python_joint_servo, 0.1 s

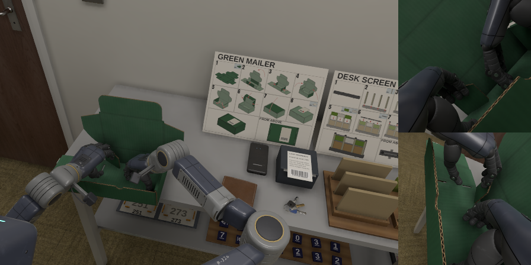R joints 39 89 -87 86 99 -56 -10, 533 -70 767, -5 6 -100, 57 82 2, 77, tips 15 1 124, 21 93 126, 4 93 125, -12 94 122, -27 95 107. L joints 22 35 -50 109 4 -64 18, 571 46 796, 55 -9 -83, -77 33 -54, 42, tips 15 -19 124, 21 -75 125, 4 -76 126, -12 -76 122, -27 -78 109. Torso joints 341. Base. Camera -58 -279 1568, 73 4 -68, 12 -99 6
right.servo_j([0.684, 1.550, -1.518, 1.499, 1.729, -0.974, -0.175])
right.gripper.move(0.077)
right.move_thumb(0.015, 0.001, 0.124)
right.move_index(0.021, 0.093, 0.126)
right.move_middle(0.004, 0.093, 0.125)
right.move_ring(-0.012, 0.094, 0.122)
right.move_little(-0.027, 0.095, 0.107)
left.servo_j([0.384, 0.615, -0.878, 1.909, 0.073, -1.116, 0.311])
left.gripper.move(0.042)
left.move_thumb(0.015, -0.019, 0.124)
left.move_index(0.021, -0.075, 0.125)
left.move_middle(0.004, -0.076, 0.126)
left.move_ring(-0.012, -0.076, 0.122)
left.move_little(-0.027, -0.078, 0.109)
torso.move(0.341)
base.move(0.000, 0.000, 0.000)

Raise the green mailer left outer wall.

right.servo_j([0.675, 1.534, -1.536, 1.481, 1.728, -0.979, -0.183])
right.gripper.move(0.081)
right.move_thumb(0.015, 0.002, 0.125)
right.move_index(0.021, 0.093, 0.125)
right.move_middle(0.002, 0.103, 0.126)
right.move_ring(-0.012, 0.093, 0.122)
right.move_little(-0.028, 0.095, 0.107)
left.servo_j([0.582, 0.646, -0.903, 1.929, 0.431, -1.083, 0.055])
left.move_thumb(0.015, -0.018, 0.124)
left.move_middle(0.003, -0.077, 0.126)
